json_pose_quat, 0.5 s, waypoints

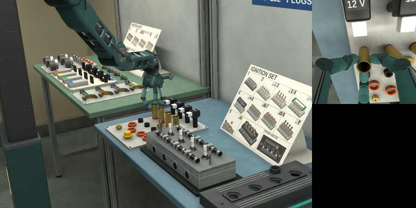R 504 348 66, 0 0 -100, -52 -85 0, 26, tips 0 -21 152, 18 10 152, -19 11 152. Base. Camera -205 -1389 715, 36 87 -33, 92 -40 -6
{"arm": {"position": [0.504, 0.348, 0.066], "rotation": [0.000, -0.963, 0.271, -0.001], "gripper": 0.026, "thumb": [0.000, -0.021, 0.152], "index": [0.018, 0.010, 0.152], "middle": [-0.019, 0.011, 0.152]}, "base": [0.000, 0.000, 0.000]}

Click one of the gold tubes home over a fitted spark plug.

{"arm": {"position": [0.503, 0.346, 0.091], "gripper": 0.006, "thumb": [0.000, 0.001, 0.141], "index": [-0.009, -0.005, 0.135], "middle": [0.008, -0.005, 0.135]}}
